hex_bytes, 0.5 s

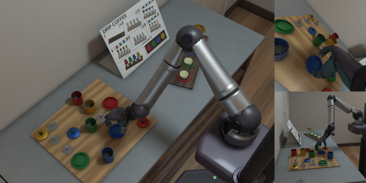R -92 1267 745, 0 100 0, -89 0 46, 66, tips 15 6 125, 24 88 125, 6 87 125, -10 41 65, -22 39 60. Base. Camera 2180, 0 80 60, 100 0 0

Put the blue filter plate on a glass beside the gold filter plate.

7FD7FA8F48008008005967FF8058007FD7DD8008027FC80180080080080A800800800800800
